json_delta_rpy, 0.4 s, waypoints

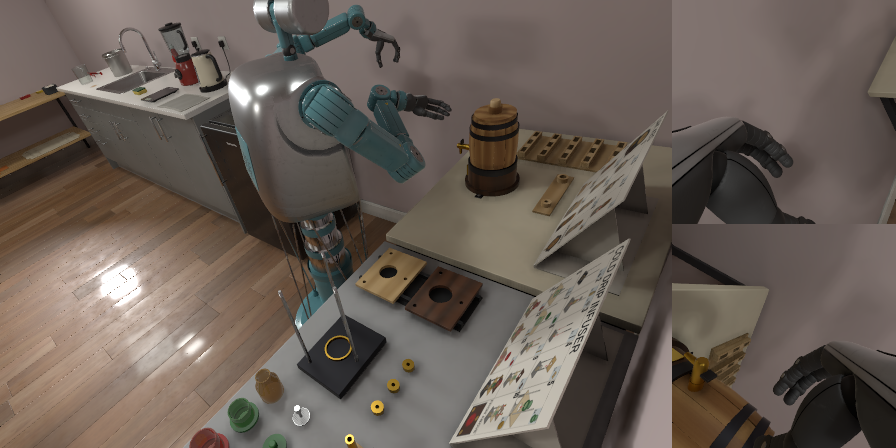R 500 -55 1005, 52 -79 -34, 81 58 -11, 44, tips 15 17 124, 24 76 126, 6 76 126. L 559 403 1080, 0 1 -100, -100 -3 0, 56, tips 15 -11 125, 24 -82 126, 6 -82 126. Base. Camera -217 -1110 1575, 20 78 -60, 90 -39 -21

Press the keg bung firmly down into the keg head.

{"right": {"position": {"x": 19.3, "y": -29.3, "z": 65.4}, "rotation": {"roll": 24.3, "pitch": 12.1, "yaw": 3.3}, "thumb": {"thumb_x": -0.1, "thumb_y": -0.2, "thumb_z": 0.0}, "index": {"index_x": 0.0, "index_y": 0.1, "index_z": 0.0}, "middle": {"middle_x": 0.0, "middle_y": 0.1, "middle_z": 0.0}}, "left": {"position": {"x": 0.1, "y": 0.1, "z": 0.0}, "thumb": {"thumb_x": 0.1, "thumb_y": -0.1, "thumb_z": 0.0}, "index": {"index_x": 0.0, "index_y": -0.2, "index_z": 0.0}, "middle": {"middle_x": 0.0, "middle_y": -0.1, "middle_z": 0.0}}, "base": {"forward": 0.1, "left": -0.1, "turn_left": 0.0}}
